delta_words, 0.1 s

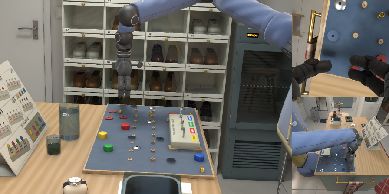R -80 538 1798, 0 100 0, 15 0 -99, 33, tips 0 -29 159, 15 27 160, -15 27 160. Camera 610, 1 29 96, 100 -4 0

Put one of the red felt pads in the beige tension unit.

R left 3 up 4 near 5 tipaway 0 close 1t500501499i500501501m500500500
